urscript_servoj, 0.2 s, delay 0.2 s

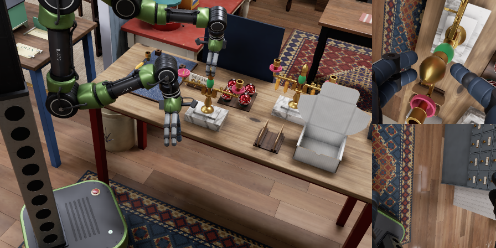R joints 21 -13 128 0 -103 100, 343 -413 286, -17 -61 -77, -51 -62 60, 126, tips 0 -75 146, 12 74 147, -12 74 147. L joints -26 48 41 -22 -84 -100, 663 -65 262, -18 -24 -95, 58 76 -30, 38, tips 0 28 145, 12 -27 146, -12 -27 146. Torso joints 800. Base. Camera -79 -1304 1221, 34 67 -66, 91 -42 5
servoj([0.3600, -0.2228, 2.2316, 0.0044, -1.7963, 1.7380]) # right
rq_move(0) # right
set_thumb([0.000, -0.075, 0.146]) # right
set_index([0.012, 0.074, 0.147]) # right
set_middle([-0.012, 0.074, 0.147]) # right
servoj([-0.4550, 0.8385, 0.7097, -0.3827, -1.4730, -1.7414]) # left
rq_move(178) # left
set_thumb([0.000, 0.028, 0.145]) # left
set_index([0.012, -0.027, 0.146]) # left
set_middle([-0.012, -0.027, 0.146]) # left
set_torso([0.800])
set_base([0.000, 0.000, 0.0000])

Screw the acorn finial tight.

servoj([0.3597, -0.2221, 2.2306, 0.0043, -1.7961, 1.7382]) # right
servoj([-0.4586, 0.8324, 0.7207, -0.2577, -1.8565, -0.7126]) # left
rq_move(174) # left
set_thumb([0.000, 0.029, 0.145]) # left
set_index([0.012, -0.028, 0.146]) # left
set_middle([-0.012, -0.028, 0.147]) # left
